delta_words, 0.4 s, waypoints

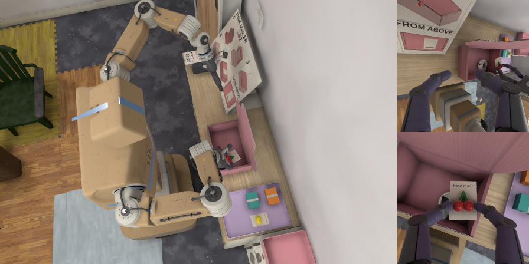R 65 1391 437, 43 87 24, 48 0 -88, 35, tips 0 -25 146, 0 27 147. L 31 1278 747, 33 83 -45, 24 -54 -81, 39, tips 0 28 146, 0 -28 147. Base. Camera 1506, -4 92 38, 100 5 0

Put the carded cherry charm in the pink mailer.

R right 5 down 7 away 102 ccw 5 close 15t500507498i500491498 L right 0 tipaway 0 close 1i500500499 B500500500
